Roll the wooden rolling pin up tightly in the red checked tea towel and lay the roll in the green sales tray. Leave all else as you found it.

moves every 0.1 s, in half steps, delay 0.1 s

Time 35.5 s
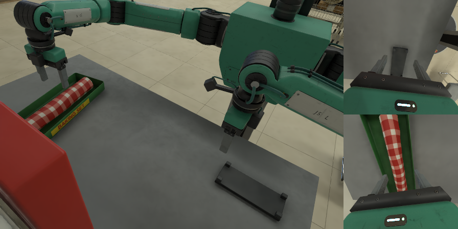C542 R414615406500600500594500465076e450579488 L552610349502600502558497581076e638573315

R532466517
R524476511
R514486506
R506494503
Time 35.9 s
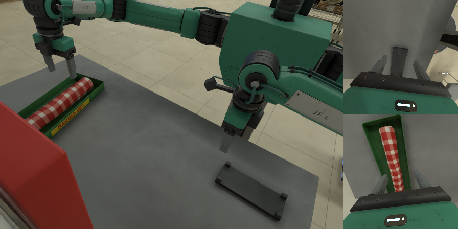C542 R420609409500600500594500465076e450578493 L552610349502600502558497581076e638573315

hold
hold
hold
hold
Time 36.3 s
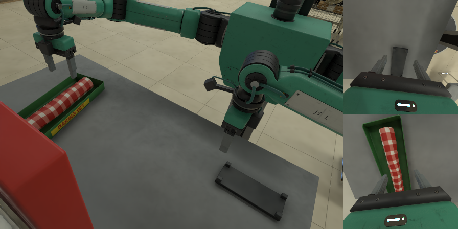C542 R420609409500600500594500465076e450577493 L552610349502600502558497581076e638573315

hold
hold
hold
hold
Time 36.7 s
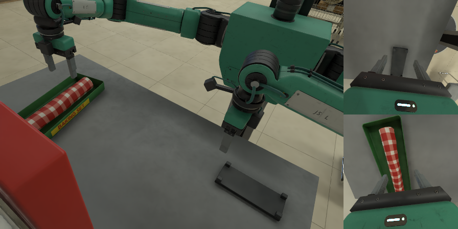C542 R420609409500600500594500465076e450577493 L552610349502600502558497581076e638573315

hold
hold
hold
hold
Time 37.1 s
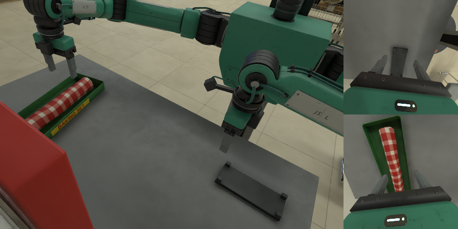C542 R420609409500600500594500465076e450577493 L552610349502600502558497581076e638573315

done
